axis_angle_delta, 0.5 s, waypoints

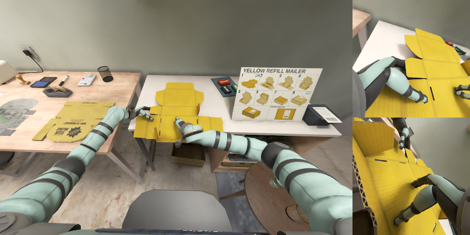R 487 -6 14, 29 1 -96, 85 46 26, 81, tips 11 -11 103, 18 89 104, 3 92 105. L 572 157 34, -7 -88 -47, -97 -5 24, 75, tips 13 4 105, 17 -83 105, 3 -83 105. Base. Head 1 47. Camera 103 2 574, 64 2 -77, 2 -100 0

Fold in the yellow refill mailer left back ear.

right position: 0.4 0.0 -1.3; rotation: 0.03 1.00 0.01 15.6; gripper: 7.5; thumb: 0.6 0.5 0.1; index: 0.0 0.0 0.0; middle: 0.1 -0.4 0.0
left position: 1.6 0.1 0.7; rotation: 0.41 -0.34 -0.84 36.2; gripper: 2.5; thumb: 0.1 -3.5 -0.3; index: 0.0 2.6 -0.1; middle: 0.0 1.5 -0.1
base: 0.0 0.0 0.0
